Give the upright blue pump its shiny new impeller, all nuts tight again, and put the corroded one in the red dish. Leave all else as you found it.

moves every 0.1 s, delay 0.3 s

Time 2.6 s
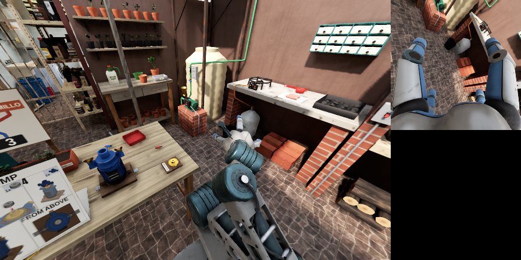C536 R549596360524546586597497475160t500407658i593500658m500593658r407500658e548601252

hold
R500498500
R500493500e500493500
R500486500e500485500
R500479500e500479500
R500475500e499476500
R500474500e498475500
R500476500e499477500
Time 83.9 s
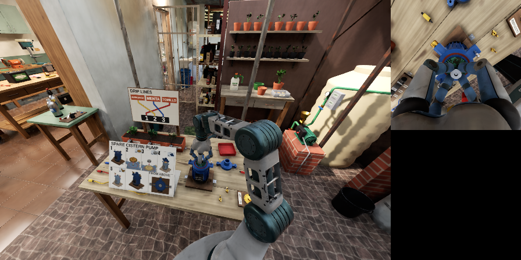C536 R511649378500600500490500401020t500481657i520500657m500519657r481500657e547563319

R500499499500501500500t500508497i489500495m500487494r511500495
R500499499500502500500t500503499i496500498m500496498r504500498
R500499499500502500500t500499500i501500500m500501500r499500500
R500499499500504500500t500497500i503500500m500503500r497500500
R500500499500511500500t500496500i504500500m500505500r495500500
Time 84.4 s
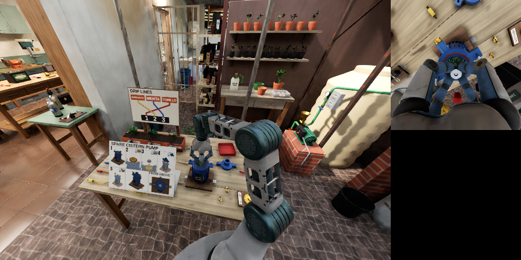C536 R511649378500600500499500400020t500480658i521500657m500519657r481500657e547563319

R500500500500521500500
R500500501500535500500t500498499i501500500r498500500
R500500500500547500500t500498499m500502500r499500500e501503500
R501500500500553500500i501500500
R501500500500554500500t500499500r499500500
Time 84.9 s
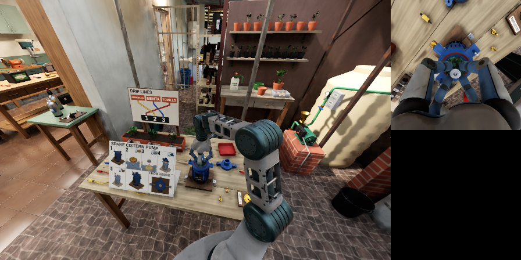C536 R511649378500600500475500403030t500476658i525500657m500524657r476500657e547563319

R499500501500554500500
R499500500500553500500
R501500499500553500500
R500500500500554501500
R499500500500554501500
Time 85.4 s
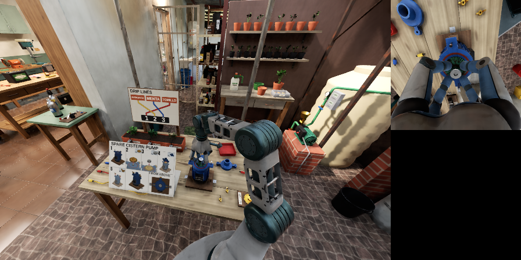C536 R511649378500600500406501467033t500474657i526500657m500526657r475500657e547563319

R500500500499554500500
R501500500499554500500
R500500501500553500500e501502500
R500499500500553500500
R501499499500554500500
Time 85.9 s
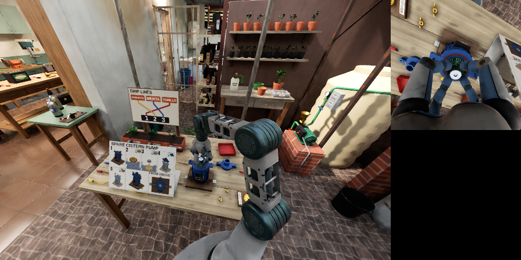C536 R511649378500600500421500561033t500474657i526500657m500526657r474500657e547562319

R500500500500554500500
R499501500500554500500
R500500500500554500500
R500500500500553500500
R500500500500553500500
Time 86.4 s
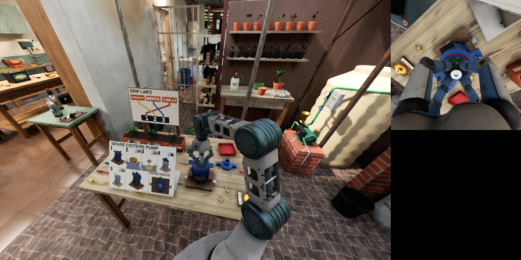C536 R512649378500600500509500600033t500474657i526500657m500526657r474500657e547562319

R500500500500554500500e502501499
R500500500500554500500
R501499500501554500500
R500500500501553500500
R500500500500552500500
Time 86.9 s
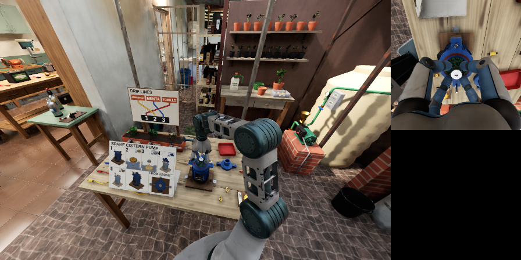C536 R511649378500600500589500546033t500474657i526500657m500526657r474500657e547562319

R500500500500543500500
R500500500500531500500
R500500500500516500500
R500500500500505500500
hold
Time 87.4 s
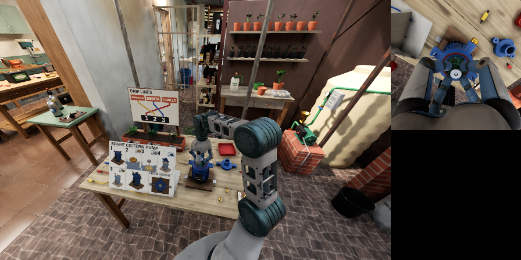C536 R511649378500600500592500460033t500474657i526500657m500526657r474500657e546561319

hold
Rt500504500i496500500m500495500r504500500
R500500500500499500500
R500500500500498500500t500505500i496500500m500495500r504500500
Rt500505500i496500500m500495500r504500500
R500500500500498500500t500505500i496500500m500495500r504500500
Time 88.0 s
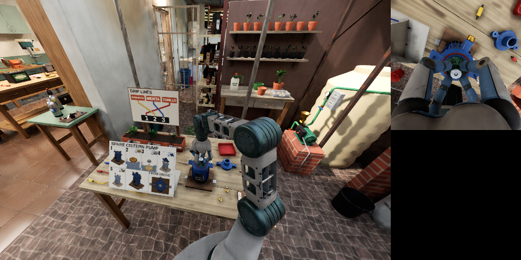C536 R511649378500600500588500452029t500476657i524500657m500524658r476500657e546561319

R500500500500496500500t500499500i501500500m500499500r504500500
R500500500500489500500t500503498i496500498m500495497r504500498
R500500500500480500500t500507496i489500495m500488494r510500495
R500500500500466500500t500509496i487500494m500487493r511500494
R500500500500454500500t500509496i486500494m500486493r512500494
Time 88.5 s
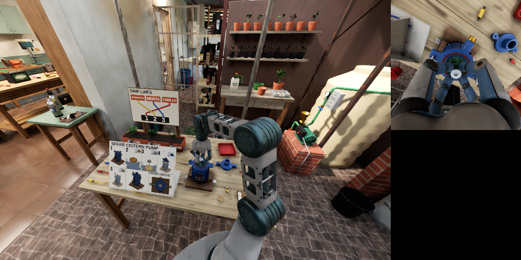C536 R511649378500600500591500458023t500479658i523500658m500521658r479500658e546561319

R500499500500448500500t500510496i485500493m500485493r513500494e503504500
R500499500500446500500t500511495i484500492m500484492r515500492
R500499500500446500500t500510495
R499499500500446500500i484500492
R499499500500446500500
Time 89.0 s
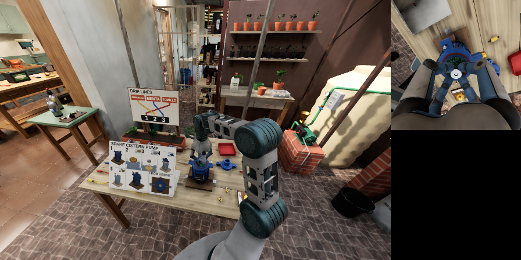C536 R512649378500600500595500531020t500480657i521500657m500519657r481500657e547561319

R499499500500446500500
R499499500499446500500
R499499499499446500500
R499499499500446500500
R499499499500446500500
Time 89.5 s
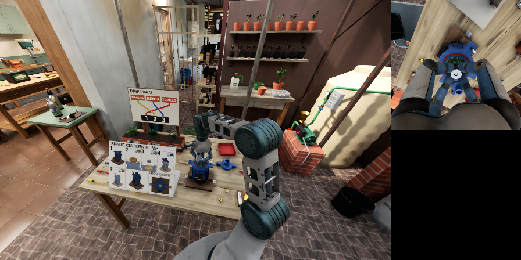C536 R512649378500600500525500597020t500481657i521500657m500519657r481500657e547562319

R499499499500446500500e502505500
R499499499500446500500
R500499499500446500500
R499499499500446500500
R500499498500446500500
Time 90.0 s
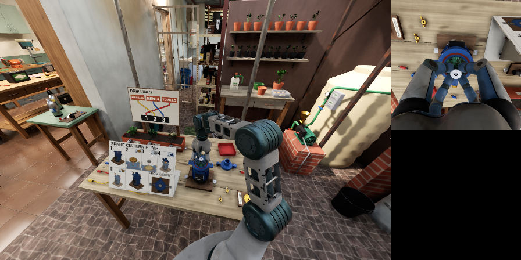C536 R512649378500600500432500573020t500481657i521500657m500519657r481500657e547562319

R500499498500446500500
R500499499500446499500
R500499499500446499500
R500499499500447500500
R500499499500447500500
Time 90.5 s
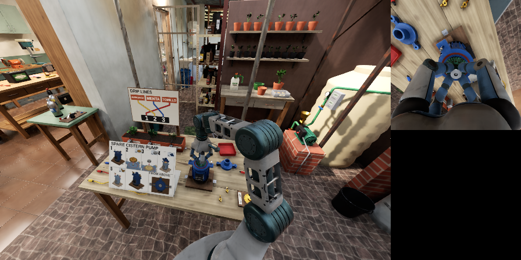C536 R512649378500600500402500482020t500481657i521500657m500519657r480500657e548563319

R500499499500446500500
R500499499500448500500
R500499499500457500500
R501499499501469500500e502503498
R501499499500484500500
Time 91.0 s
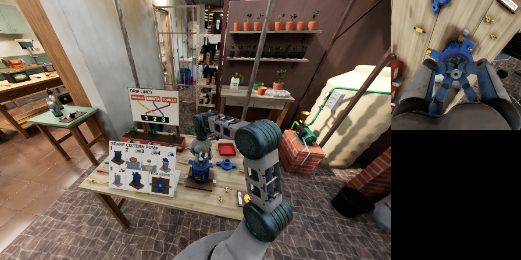C536 R511649378500600500461500408020t500480657i521500657m500519657r481500657e547563319

R501499499500495500500
hold
hold
Rt500508497i488500494m501488494r511500494
R500499499500502500500t500503499i496500498m500496498r504500498
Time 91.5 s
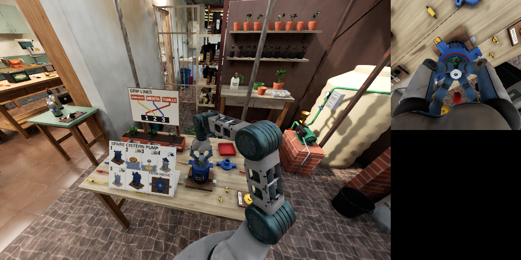C536 R511649378500600500499500400020t500480657i521500657m500519657r481500657e548564319

Rt500499500i501500500m500501500r499500500
R500499500500504500500t500497500i503500500m500503500r497500500
R500500500500511500500t500496500i504500500m500504500r496500500
R500500500500521500500
R500500500500535500500i501500500m500504500
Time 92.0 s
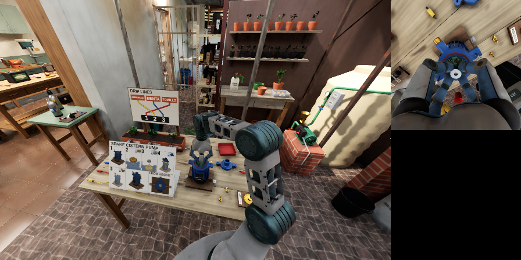C536 R511649378500600500497500400023t500479657i522500657m500520657r479500657e548563319

R500500500500547500500t500499500i501500500r498500500
R500500500500552500500t500499500
R500500500500554500500
R500500500500554500500
R500500500500554500500
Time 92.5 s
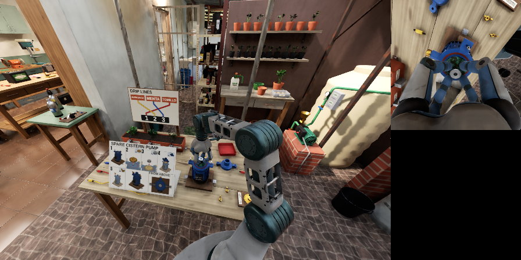C536 R511649378500600500441500419031t500475657i525500657m500525657r475500657e547563319

R500500500500554500500e501502500
R500500500500553500500
R501500500500553501500
R500500500500554501500
R500500500499554500500
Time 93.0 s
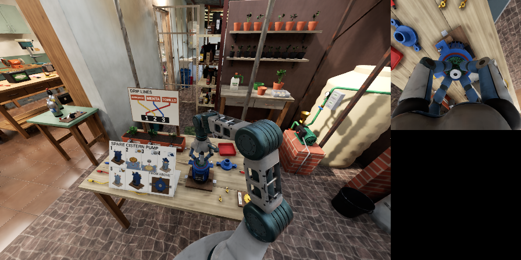C536 R511649378501600500400500506032t500474657i526500657m500526657r475500657e547563319

R500499500499554500500
R500500500500554500500
R500500500500553500500
R500500500500553500500
R500500500500554500500e501501499
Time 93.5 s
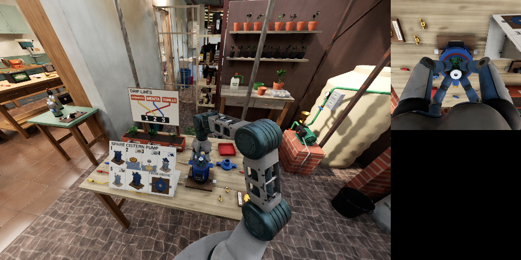C536 R512649378500600500451500587032t500474657i526500657m500526657r475500657e547562319

R500500500500554500500
R500500500500554500500
R499500500500553500500
R500500500500553500500
R501499500501554500500
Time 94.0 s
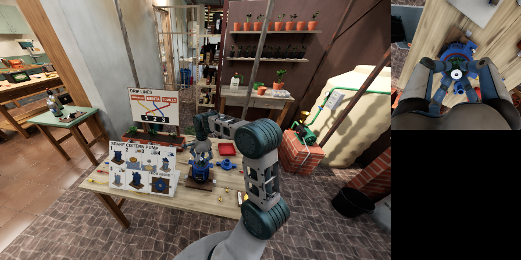C536 R511649378500600500547500588032t500474657i526500657m500526657r475500657e547562319

R500500500500554500500e502501499
R500500500500554500500
R501500500500552500500
R500500500500542500500
R499500500500531500500
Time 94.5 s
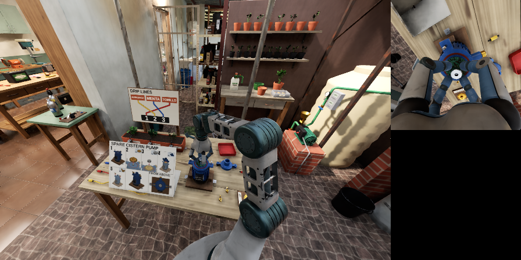C536 R512649378500600500600500508032t500474657i526500657m500526657r475500657e547561319

R500500500500517500500
hold
hold
Rt500505500i496500500m500495500r504500500
R500499500500499500500
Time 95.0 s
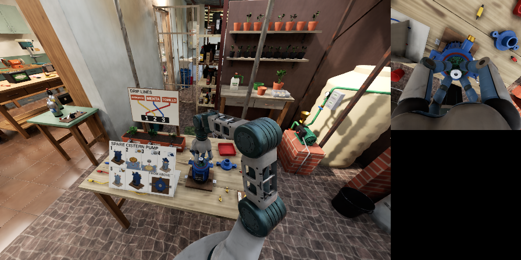C536 R511649378500600500588500452032t500474657i526500657m500526657r475500657e546561319

R500499500500498500500i496500500m500495500
Rt500505500i496500500m500495500r504500500
R500500500500498500500t500500499i496500500m500499500r504500500
R500500500500496500500t500499500i501500500
R500501499500489500500t500504499i496500499m500495498r502500499
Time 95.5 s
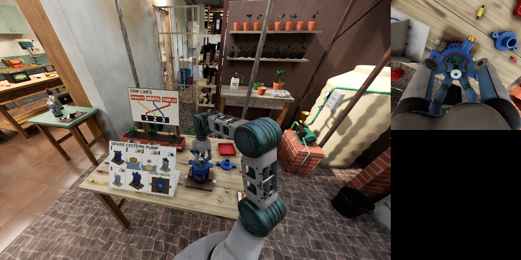C536 R511649378500600500588500453024t500478658i522500657m500522658r478500657e546561319

R500501500500480500500t500509497i490500495m500488495r508500496
R500500500500466500500t500510496i487500494m500486494r511500494
R500500500500454500500t500510496i486500493m500485493r512500494
R500500500500447500500t500510495i485500492m500484492r513500493
R500500500500446500500t500511495i483500492m500483491r515500493
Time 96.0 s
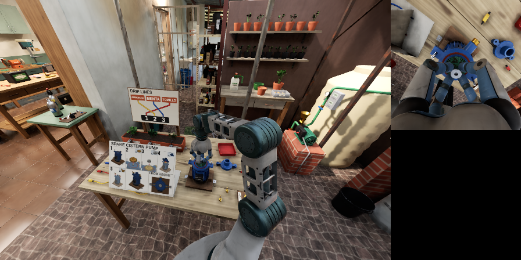C536 R511649378500600500597500475021t500480658i521500657m500520658r480500657e546561319

R500500500500446500500
R500499500500446500500e503504500
R499499500500446500500
R499500500500446501500
R499500500500446500500
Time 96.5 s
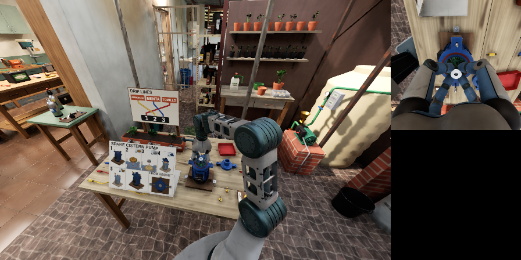C536 R512649378500600500575500566020t500481657i520500657m500519657r481500657e546561319

R499499499500446500500
R499500499500446500500
R499500499500446500500
R499499499500446499500
R499500499500446499500
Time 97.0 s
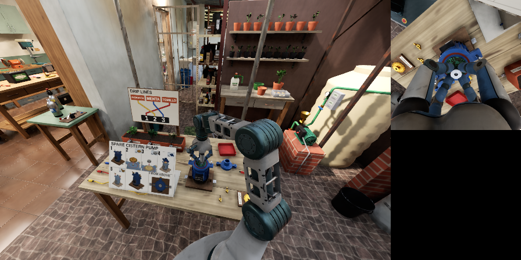C536 R512649378500600500485500599020t500481657i520500657m500520657r481500657e547562319

R499500499500446500500
R500499499500446500500e501503500
R500499499500446500500
R500500499500446500500
R500500499500446499500
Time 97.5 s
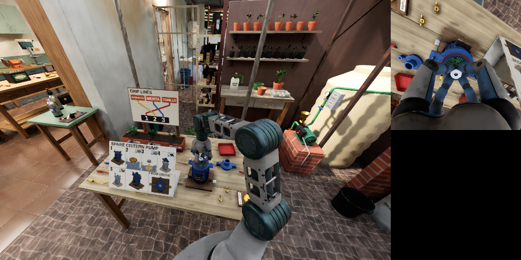C536 R511649378500600500409500541020t500481657i520500657m500519657r481500657e547562319

R500499499500446499500
R500500499500446500500
R500500499500446500500
R500499499500446500500
R500500499500448500500e502503499
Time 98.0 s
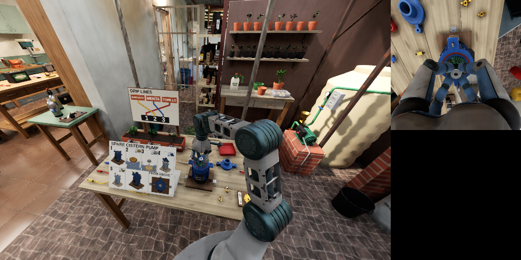C536 R511649378500600500417500445020t500481657i520500657m500519657r481500657e547563319

R500500499500458500500
R501499499500469500500
R500500499500483500500
hold
hold
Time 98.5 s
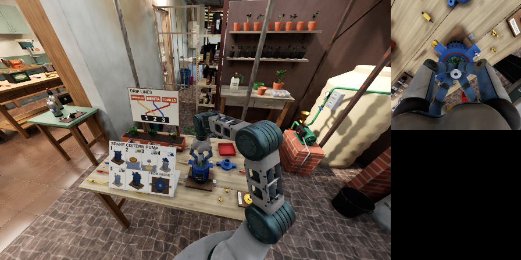C536 R511649378500600500490500400020t500481657i520500657m500519657r481500657e547563319

Rt500509496i488501494m499487494r511501495
R500500499500502500500t500503498i496500498m500496498r504500498
Rt500499500i501500500m500501500r499500500
R501500499500504500500t500497500i503500500m500503500r497500500
R501500500500511500500t500495500i505500500m500505500r495500500
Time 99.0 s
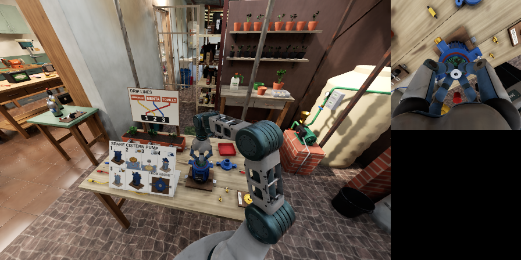C536 R511649378500600500500500400020t500480657i521500657m500519657r481500657e548563319

R500500500500521500500
R500500500500535500500i502500500
R500500500499547500500m500502500
R500500500499553500500r499500500
R500500500500554500500
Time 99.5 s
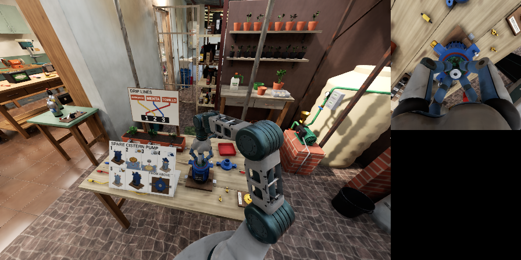C536 R511649378500600500476500403031t500475657i526500657m500524657r476500657e548563319

R500499500500554500500e500502501
R500499500500554500500
R500500500500554500500
R500500500500553500500
R500500500499553500500
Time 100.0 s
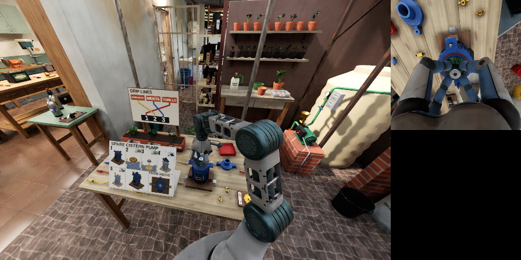C536 R512648378500600500406500466032t500474657i526500657m500526657r475500657e548563319

R501500500499554500500
R500500501500554500500
R499500501500554500500
R500500500500554500500e501502500
R500500500500553500500
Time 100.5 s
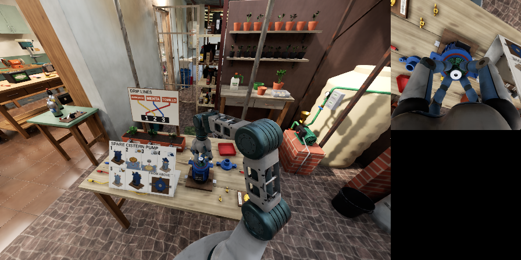C536 R512648378500600500420500561032t500474657i526500657m500526657r475500657e547562319

R501500499500553500500
R500500500500554500500
R500500500500554500500
R500500500500553501500
R500500500500554500500
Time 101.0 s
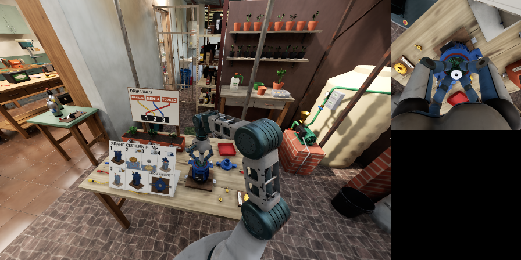C536 R512648378500600500508500600032t500474657i526500657m500526657r475500657e547562319

R500500500500554500500
R499500500500553500500e502501499
R500500500500553500500
R501499500500554500500
R500500500500552500500
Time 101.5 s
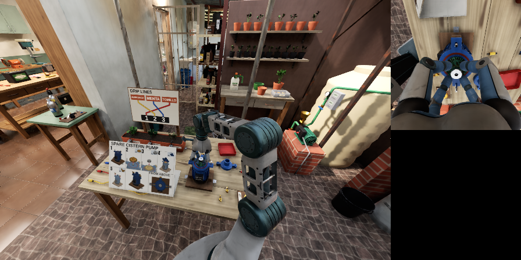C536 R512648378500600500588500547032t500474657i526500657m500526657r475500657e546561319

R499500500500543500500
R500500500500531500500
R500500500500516500500
R500500500500505500500
hold
